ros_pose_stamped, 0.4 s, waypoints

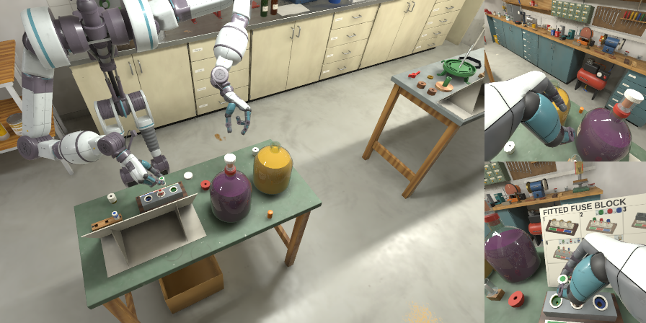R 544 42 163, 12 64 -76, 98 -17 1, 7, tips 22 37 153, 24 74 155, 9 55 80. L 540 422 305, 53 -41 -75, -62 -79 -1, 23, tips 21 -27 154, 22 -88 155, 8 -54 93. Base. Camera 1442 -16 1185, -60 31 -74, 45 89 1
right_pose: {position: {x: 0.5438, y: 0.0417, z: 0.1629}, orientation: {x: -0.718, y: -0.605, z: -0.266, w: 0.219}}
right_gripper: {position: 0.0068}
right_thumb: {thumb_x: 0.0216, thumb_y: 0.0372, thumb_z: 0.1532}
right_index: {index_x: 0.0243, index_y: 0.0737, index_z: 0.1549}
right_middle: {middle_x: 0.0090, middle_y: 0.0551, middle_z: 0.0795}
left_pose: {position: {x: 0.5397, y: 0.4220, z: 0.3052}, orientation: {x: 0.882, y: -0.307, z: 0.338, w: 0.113}}
left_gripper: {position: 0.0235}
left_thumb: {thumb_x: 0.0211, thumb_y: -0.0274, thumb_z: 0.1535}
left_index: {index_x: 0.0223, index_y: -0.0881, index_z: 0.1550}
left_middle: {middle_x: 0.0081, middle_y: -0.0544, middle_z: 0.0929}
base: {forward: 0.0000, left: 0.0000, turn_left: 0.000}

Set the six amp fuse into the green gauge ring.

right_pose: {position: {x: 0.5435, y: 0.0795, z: 0.1225}, orientation: {x: -0.693, y: -0.632, z: -0.259, w: 0.231}}
right_gripper: {position: 0.0000}
right_thumb: {thumb_x: 0.0227, thumb_y: 0.0499, thumb_z: 0.1497}
right_index: {index_x: 0.0259, index_y: 0.0626, index_z: 0.1513}
right_middle: {middle_x: 0.0090, middle_y: 0.0551, middle_z: 0.0794}
left_pose: {position: {x: 0.5397, y: 0.4222, z: 0.3051}, orientation: {x: 0.882, y: -0.308, z: 0.338, w: 0.114}}
left_gripper: {position: 0.0237}
left_thumb: {thumb_x: 0.0210, thumb_y: -0.0276, thumb_z: 0.1535}
left_index: {index_x: 0.0223, index_y: -0.0884, index_z: 0.1550}
left_middle: {middle_x: 0.0080, middle_y: -0.0545, middle_z: 0.0931}
base: {forward: 0.0001, left: -0.0002, turn_left: 0.000}
